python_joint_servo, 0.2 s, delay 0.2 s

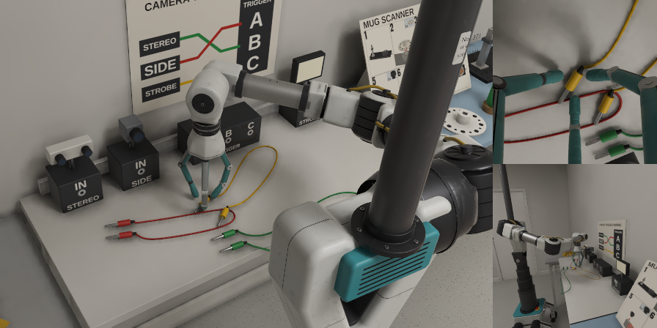R joints 68 26 -72 80 -112 94 17, 566 -52 22, -1 0 -100, -84 -54 1, 34, tips 0 -23 200, 20 11 200, -20 11 200. Torso joints 369. Camera -354 414 995, 65 -41 -64, -48 -88 7
arm.servo_j([1.195, 0.456, -1.253, 1.398, -1.953, 1.639, 0.302])
arm.gripper.move(0.034)
arm.move_thumb(0.000, -0.023, 0.200)
arm.move_index(0.020, 0.011, 0.200)
arm.move_middle(-0.020, 0.011, 0.200)
torso.move(0.369)

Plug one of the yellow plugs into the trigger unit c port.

arm.servo_j([1.183, 0.456, -1.258, 1.391, -1.961, 1.620, 0.296])
